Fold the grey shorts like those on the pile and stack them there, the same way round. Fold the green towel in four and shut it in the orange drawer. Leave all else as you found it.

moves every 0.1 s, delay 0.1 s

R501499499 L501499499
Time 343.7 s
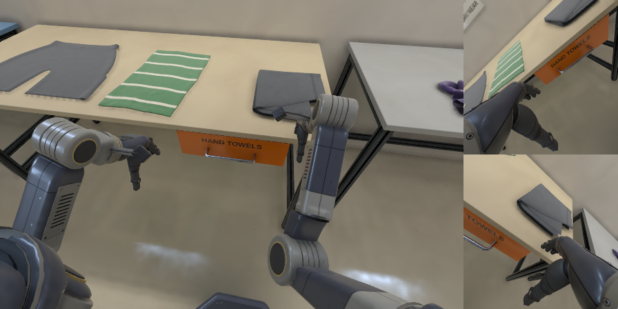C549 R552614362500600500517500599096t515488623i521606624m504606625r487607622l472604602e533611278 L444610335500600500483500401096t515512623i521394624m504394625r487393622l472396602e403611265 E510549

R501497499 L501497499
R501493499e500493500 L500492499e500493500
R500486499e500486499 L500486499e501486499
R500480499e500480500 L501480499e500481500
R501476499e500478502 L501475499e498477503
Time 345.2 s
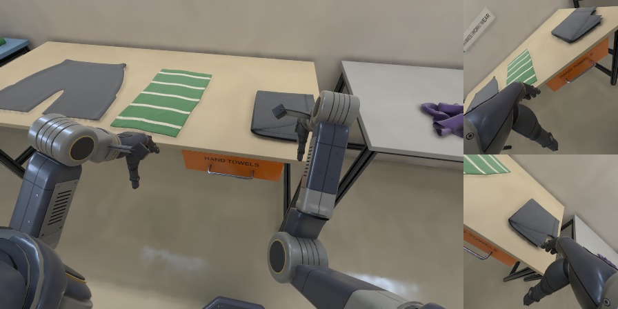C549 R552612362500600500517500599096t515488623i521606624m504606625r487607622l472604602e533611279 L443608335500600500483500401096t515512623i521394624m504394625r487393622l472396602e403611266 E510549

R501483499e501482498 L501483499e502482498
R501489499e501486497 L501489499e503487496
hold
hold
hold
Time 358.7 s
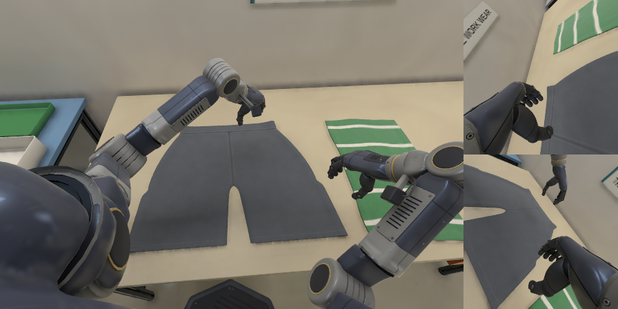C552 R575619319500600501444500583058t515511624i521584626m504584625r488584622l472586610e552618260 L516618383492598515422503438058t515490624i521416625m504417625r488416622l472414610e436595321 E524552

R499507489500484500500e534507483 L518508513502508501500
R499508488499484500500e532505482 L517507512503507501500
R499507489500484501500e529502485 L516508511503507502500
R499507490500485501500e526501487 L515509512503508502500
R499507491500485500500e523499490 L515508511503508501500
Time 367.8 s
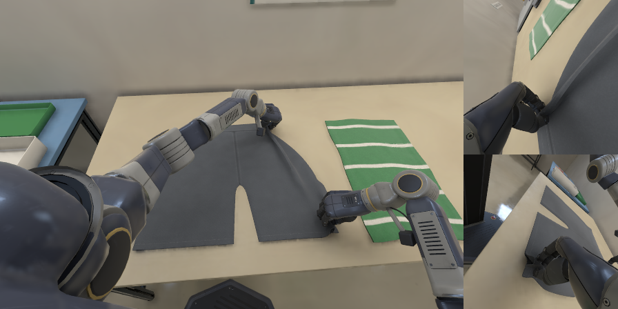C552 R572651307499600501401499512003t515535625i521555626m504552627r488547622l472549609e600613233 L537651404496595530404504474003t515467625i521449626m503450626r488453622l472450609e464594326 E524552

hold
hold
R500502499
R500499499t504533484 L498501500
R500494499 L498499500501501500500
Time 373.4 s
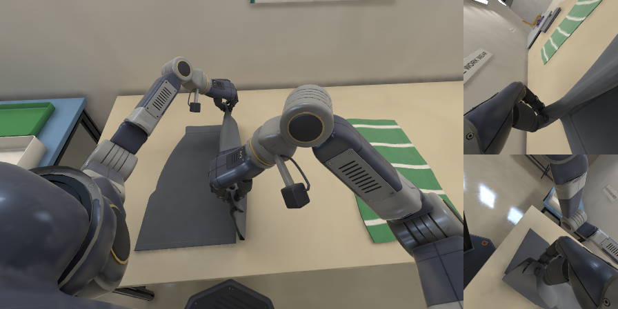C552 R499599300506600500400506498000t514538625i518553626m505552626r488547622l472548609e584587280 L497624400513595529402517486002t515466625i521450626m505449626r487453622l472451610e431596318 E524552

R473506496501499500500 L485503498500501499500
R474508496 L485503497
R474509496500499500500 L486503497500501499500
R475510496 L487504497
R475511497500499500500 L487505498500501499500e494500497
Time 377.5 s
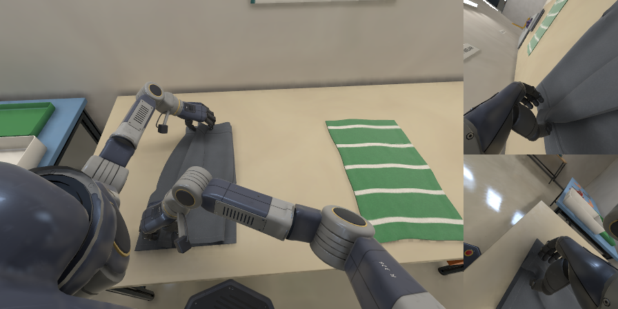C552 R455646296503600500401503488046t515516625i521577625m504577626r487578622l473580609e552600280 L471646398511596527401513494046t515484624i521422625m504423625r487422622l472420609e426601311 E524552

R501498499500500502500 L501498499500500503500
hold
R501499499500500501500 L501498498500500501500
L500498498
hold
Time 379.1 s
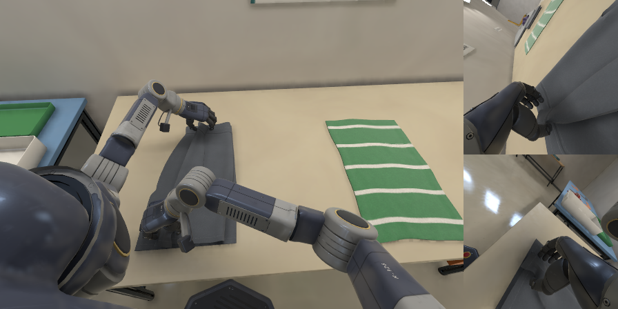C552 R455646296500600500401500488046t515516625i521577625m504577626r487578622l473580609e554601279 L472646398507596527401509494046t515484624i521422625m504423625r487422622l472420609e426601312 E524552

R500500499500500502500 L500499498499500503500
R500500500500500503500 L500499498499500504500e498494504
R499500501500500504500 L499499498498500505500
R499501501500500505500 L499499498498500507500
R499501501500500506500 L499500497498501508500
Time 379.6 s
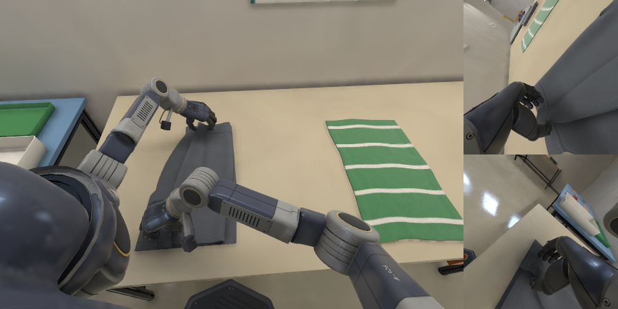C552 R454646297496600500401496488046t515516625i521577625m504577626r487578622l473580609e555602278 L471646398501597524400503494046t515484624i521422625m504423625r487422622l472420609e426599313 E524552

R498501501500500506500 L498499497497501508500
R496500500500500505500 L496499497497500508500
R493500499500500503500 L492499497
R488499499 L488499496
R486499499 L485499495
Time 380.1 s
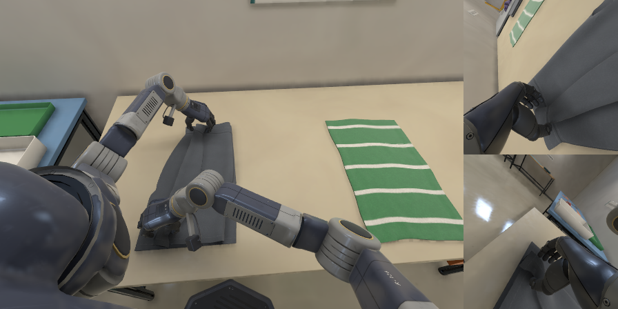C552 R452647298487599499402487488046t515516625i521577625m504577626r487578622l473580609e555605275 L468646397488597520401489495046t515484624i521422625m504423625r487422622l472420609e425596316 E524552

R486499498500500501500 L485498495
R487499498 L485498496
R488499498500500500500 L486499497
R488499498 L486499496
R487499498 L485499496
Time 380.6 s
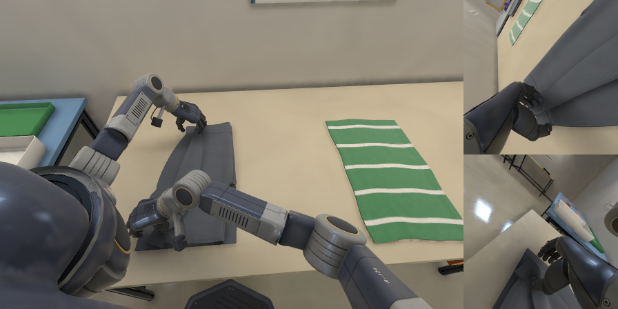C552 R444647297486599499402486488046t515516625i521577625m504577626r487578622l473580609e549603277 L460646395489597520401490495046t515484624i521422625m504423625r487422622l472420609e422596313 E524552

R487499498 L485498496
R487499498 L486498496
R488499498 L486498496
R488498497 L486498496
R488498497 L485498496e493496498
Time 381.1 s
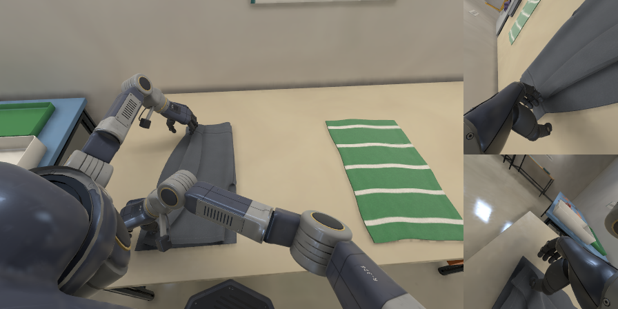C552 R437646297486599499402486488046t515516625i521577625m504577626r487578622l473580609e542601278 L452646393489597520401490495046t515484624i521422625m504423625r487422622l472420609e419597310 E524552

R488498497 L485497496
R488498498 L486497496
R488498498 L486498496
R490498498e489493502 L487498497
R492498498 L490498497
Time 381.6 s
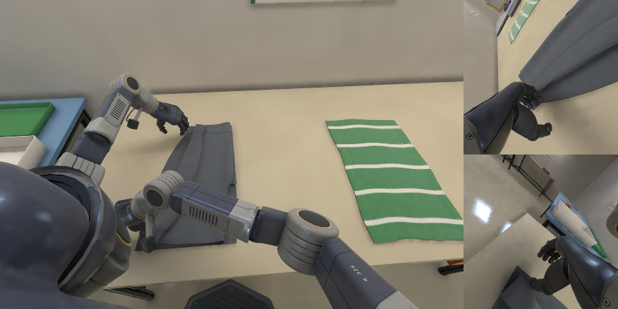C552 R430646296486599499402486488046t515516625i521577625m504577626r487578622l473580609e535598278 L443645392489597520401490495046t515484624i521422625m504423625r487422622l472420609e416595308 E524552

R494499498 L493498497
R496499498 L495498498
L498498498
hold
hold
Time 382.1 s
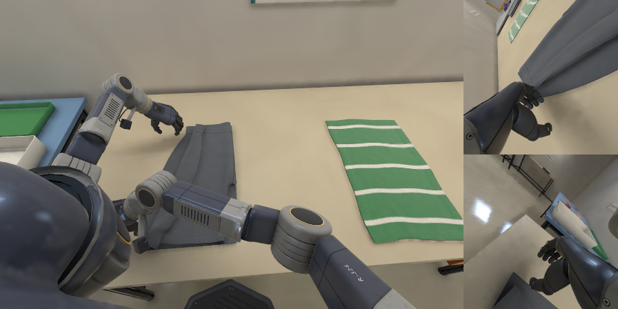C552 R427645296486599499402486488046t515516625i521577625m504577626r487578622l473580609e532596278 L439644391489597520401490495046t515484624i521422625m504423625r487422622l472420609e415595308 E524552

hold
R504494499 L501496497t500509500i500492500m500492500r500492500l500492500
R508488500500501500500 L502493495499499501500t500517500i500484500m500483500r500484500l501487498
R513482502500503500500 L503489493499498501500t500520501i500477500m500479501r500482500l500483495
R519478503500504499500 L504485491499498500500t500518499m500480500r500482500l500486495
R527478506500505499500 L506482487498497500500t500513498m500487499l500490496
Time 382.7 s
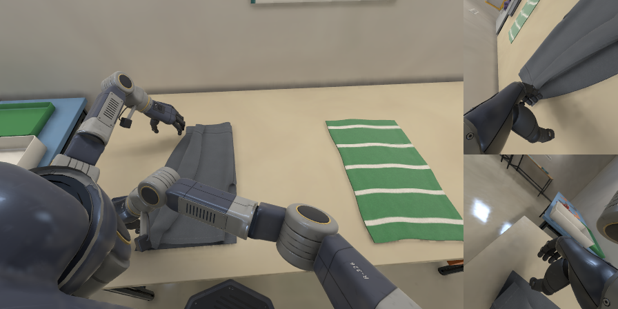C552 R430641297486599499402486490046t515516625i521577625m504577626r487578622l473580609e536596280 L440642390488597519401489494078t515499625i521406626m504407626r487407622l473407607e414595306 E524552

R534480507500506498500 L507481485498497501500i500496499r500493500
R539484508499508498500e533500504 L508485485498497501500i500497499r500496500l500497498
R541489509499509498500e534502501 L508490485498497500500
R541492509499508498500e533504498 L507494485498497500500e496502494
R541493509499508498500 L508497486498497500500e496502494
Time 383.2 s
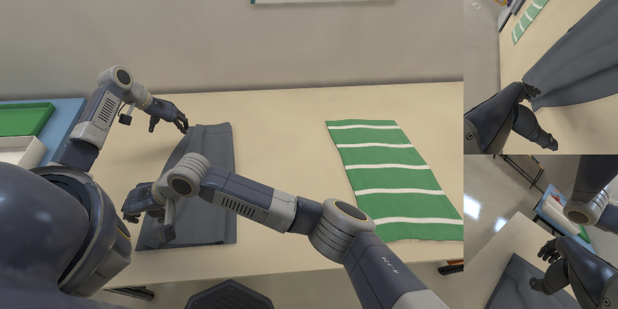C552 R449631302488599500401488503046t515516625i521577625m504577626r487578622l473580609e554597282 L443634383486598515401488488096t515512623i521395624m504394625r487394622l473398604e411597302 E524552

R541494510500508498500 L508499487498497500500
R541495511500507498500 L508499486498497501500
R541496511499507498500 L509499486498497501500
R541496511499507498500 L509499486498497500500
R541497511500507498500 L510499485498497500500
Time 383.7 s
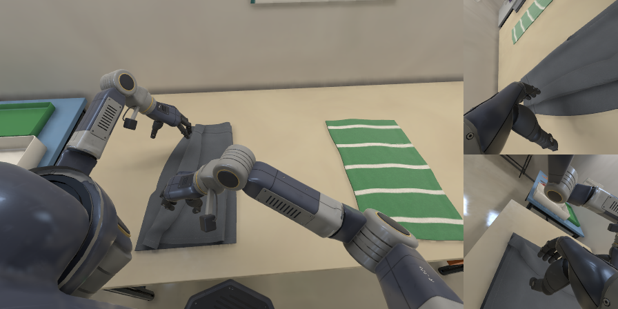C552 R471628308491600501402491518046t515516625i521577625m504577626r487578622l473580609e571600277 L448633375484598510402486483096t515512623i521395624m504394625r487394622l473399604e410599298 E524552

R541498512500507498500e525501488 L511499485498497500500
R541499513499508498500e524500488 L511499484498497500500
R540499514499509498500e521501488 L512499483497497501500
R539501515499510498500e519502488 L513499482497497501500
R539503517500511498500e517501488 L514500482498497500500
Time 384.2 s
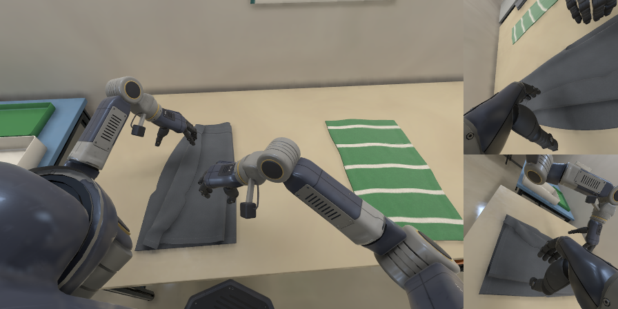C552 R494627316494600501406495533046t515516625i521577625m504577626r487578622l473580609e584602270 L453633367483598505404485478096t515512623i521395624m504394625r487394622l473399604e410603295 E524552

R538505518500511498500 L515500482498497500500
R537507518499511498500 L515499482498497500500
R533507517499510497500 L513499483498497501500
R527506515500508498500 L512499485498497501500
R520504511500506499500 L509499489499498500500
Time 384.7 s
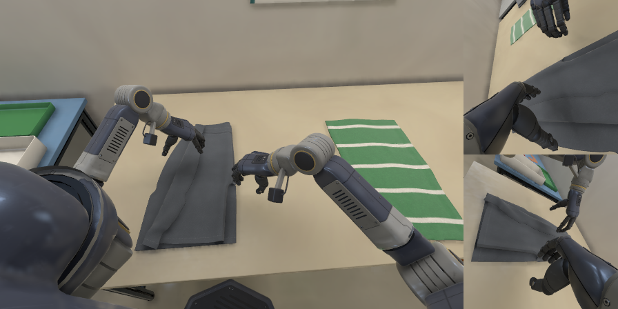C552 R515630326498600500414498552046t515516625i521577625m504577626r487578622l473580609e592603263 L461633358482598500405483473096t515512623i521395624m504394625r487394622l473399604e412607291 E524552

R513503507500504499500 L506499492
R507501503 L503500495
R502500500
hold
hold
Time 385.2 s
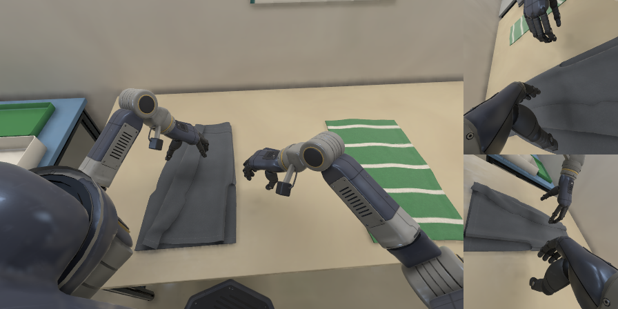C552 R521632330500600500418500557046t515516625i521577625m504577626r487578622l473580609e593603262 L464634354482598499406483471096t515512623i521395624m504394625r487394622l473399604e413608289 E524552

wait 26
R498500499 L500499499500499500500
R494501499 L500500499
R489501500500501500500 L500501499500500500500
R486502500 L500501499
R483503500500501500500 L499501499
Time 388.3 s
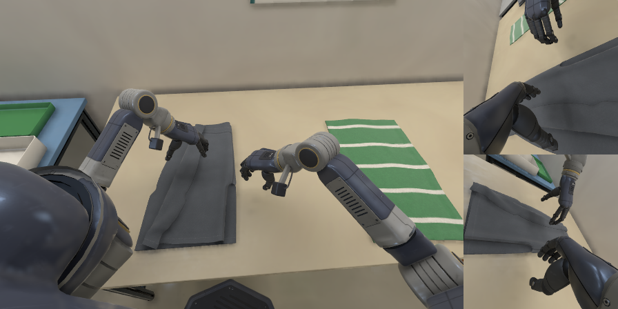C552 R518633331500600500418500558046t515516625i521577625m504577626r487578622l473580609e592603263 L464634354482598498406483471096t515512623i521395624m504394625r487394622l473399604e413608289 E524552

R480505501500502500500 L499502499
R479505501501502501500e490499508 L500503499
R480505500501502501500e491499508 L500503499
R481506500500502500500 L500503500
R480508500500502500500 L500503500
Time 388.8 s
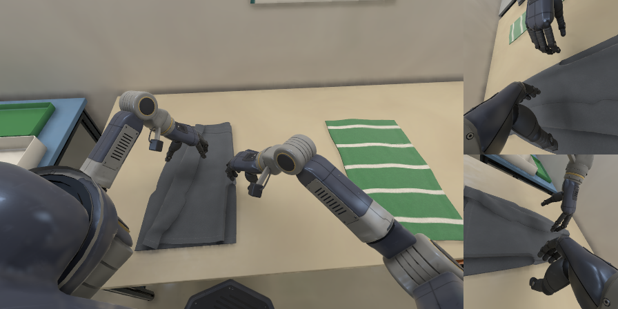C552 R507635331499600500420499560046t515516625i521577625m504577626r487578622l473580609e586603268 L463636355482598498406483471096t515512623i521395624m504394625r487394622l473399604e413609289 E524552

R480508500500502501500 L499503499500500500500
R481509499500502501500 L499504499
R482510499501502501500 L500505499e499499499
R483511498501502500500 L500505499
R484513497 L500505499
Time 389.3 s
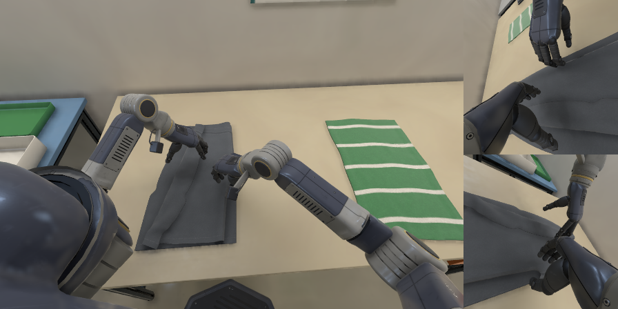C552 R496641332499600500423499563046t515516625i521577625m504577626r487578622l473580609e579604271 L463638355482598498406483471096t515512623i521395624m504394625r487394622l473399604e413609288 E524552

R486515497 L501506499
R490515498 L500507499
R495514499 L500508499
R498510498 L500508499
R500506498 L501506498
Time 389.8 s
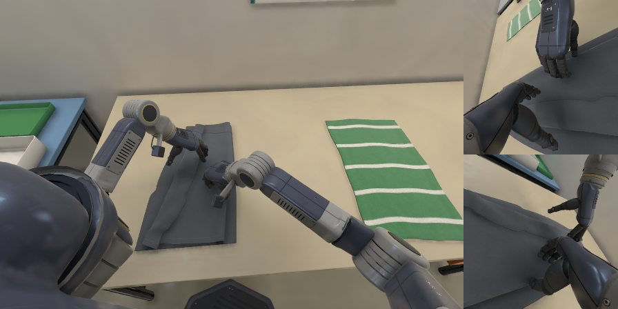C552 R490649331499600500423499564046t515516625i521577625m504577626r487578622l473580609e574606271 L463642355482598498406483471096t515512623i521395624m504394625r487394622l473399604e414611286 E524552

L501503498
R501500499
hold
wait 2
L500500499
L500502499
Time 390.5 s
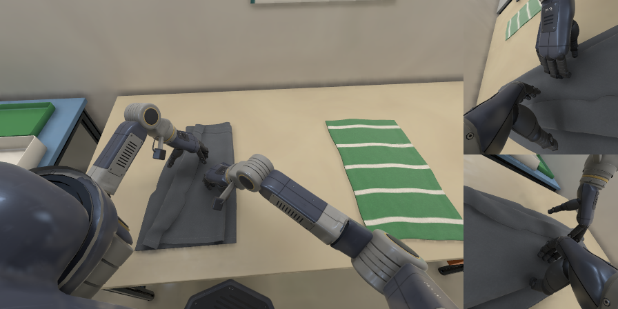C552 R489651331499600500423499564046t515516625i521577625m504577626r487578622l473580609e574607270 L463644355482598498406483471096t515512623i521395624m504394625r487394622l473399604e415611285 E524552

R501501499m500500499 L500504499
L499505499
R501501499t499500499 L497506498
R500501499 L496505498
R500501499i500500501 L493502498
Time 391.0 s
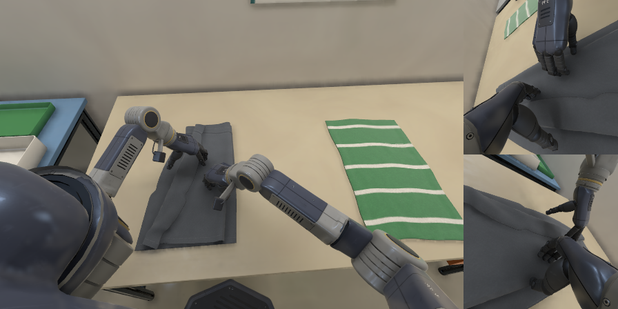C552 R489651331499600500423499564046t515516624i521577625m504578625r487578622l473580609e574607270 L462647355482598498406483471096t515512623i521395624m504394625r487394622l473399604e415612284 E524552

Rt499500500m500500501 L491500498
L491499497
L491499497
L491499497
Ri500501500 L491499498
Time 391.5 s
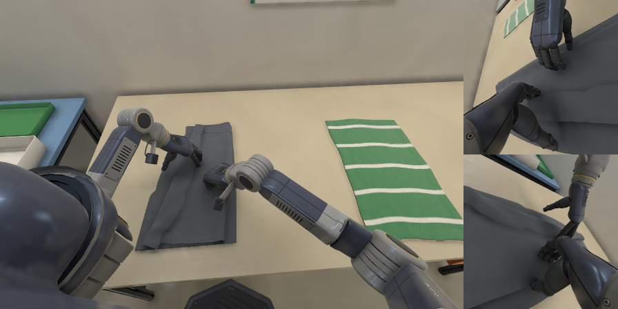C552 R489651332499600501423499564046t515516624i521577626m504577625r487578622l473580609e574607270 L457648354483598498406483471096t515512623i521395624m504394625r487393622l473399604e414613282 E524552

Rt500500501 L491499498
L491500497
L491500497
Ri500501499 L491499497
L491499497
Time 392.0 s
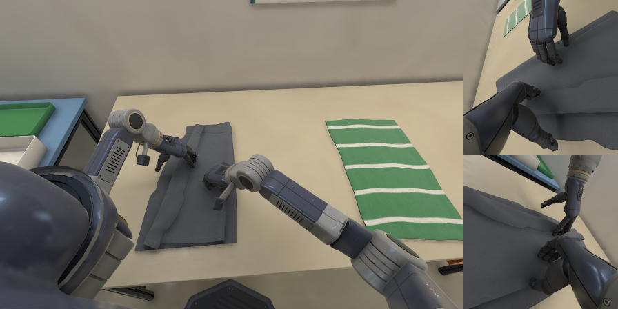C552 R489651332499600500423499564046t515516625i521577626m504577625r487578622l473580609e574607270 L452648353483598498406483471096t515512623i521395624m504394625r487393622l473399604e414613280 E524552

L491499497
Ri500501500 L491499498e495497498
L491499498e495496498
L492499497
Rt499500499 L492499497
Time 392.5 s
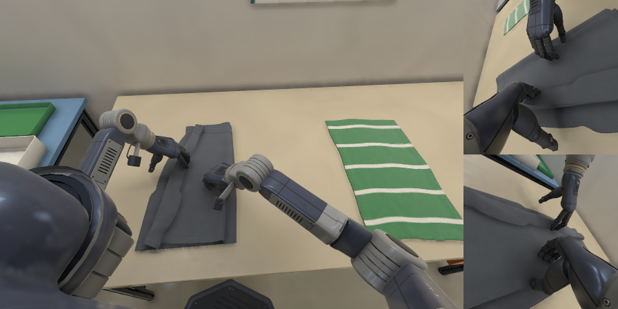C552 R489651332499600500423499564046t515516625i521578625m504577625r487578622l473580609e574607270 L446648352482598498406483471096t515512623i521395624m504394625r487393622l473399604e412612278 E524552

L491499497
Ri500500501m499501501 L491498497
L491498497
L491499497
Rm500501500 L491499497
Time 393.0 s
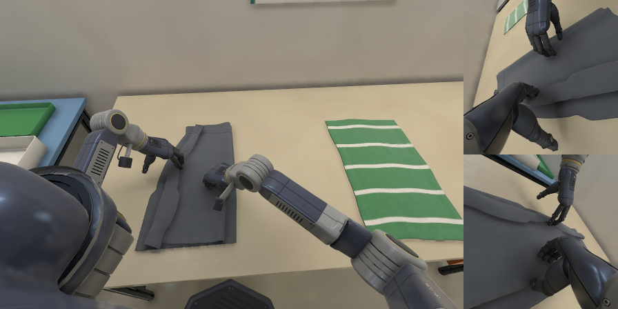C552 R489651332499600501423499564046t515516624i521577626m503577626r487578622l473580609e574607270 L441647351483598498406483471096t515512623i521395624m504394625r487393622l473399604e411612276 E524552

L491499498
L492499498
L494499498
Rt500501501 L495499498
L497499498
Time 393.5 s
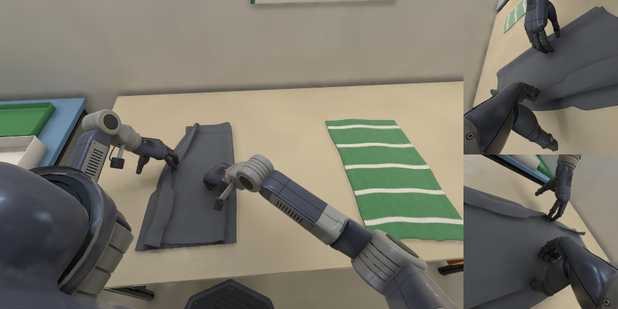C552 R489651332499600501423499564046t515516624i521577626m504577625r487578622l473580609e574607270 L437647350483598498406483471096t515512623i521395624m504394625r487393622l473399604e410611274 E524552

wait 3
Rm501501500
Ri500501499
Rt500500499
hold
L500499499
Rt499500500 L498499499
L496500498
